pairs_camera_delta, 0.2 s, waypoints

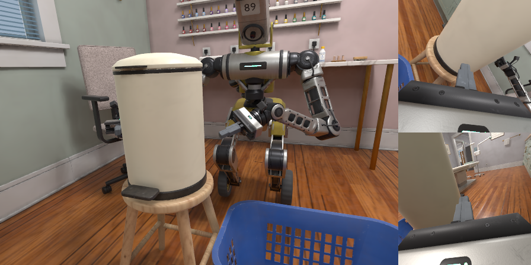R -290 -2 809, 22 25 -94, -97 10 -20, 0. L 81 6 764, -89 40 -24, -46 -67 59, 0. Camera 790, -4 -96 -27

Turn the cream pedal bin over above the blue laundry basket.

R: position x=+7 y=+11 z=-19 | L: position x=-6 y=+8 z=-13
